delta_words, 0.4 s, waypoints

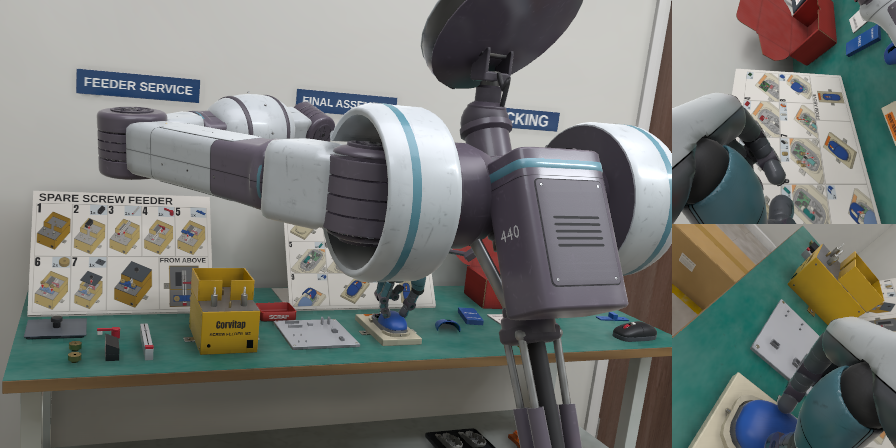R 186 496 1565, -7 98 19, -94 0 -33, 10, tips 21 36 153, 23 80 154, 9 54 93. L -7 287 1648, -26 91 33, -76 2 -65, 3, tips 24 -42 133, 26 -75 135, 9 -54 92. Base. Camera 563, 2 19 98, 100 -9 0

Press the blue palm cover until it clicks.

R down 12 tipaway 0 close 10t501504499i501496499m500499496 L right 0 open 1t500500500i500500500m500500500 B500500500
